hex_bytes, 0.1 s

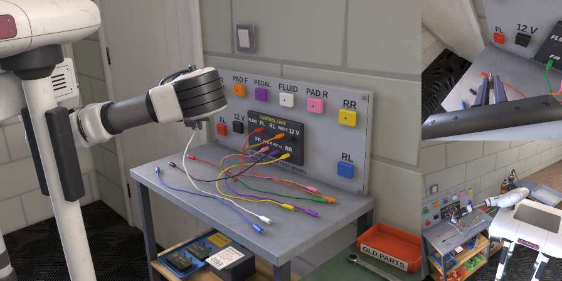R -75 421 1309, 11 71 70, 99 0 -16, 11. Camera 572, -2 34 94, 100 7 0

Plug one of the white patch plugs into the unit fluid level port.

7EE8A77F276480389DFF5
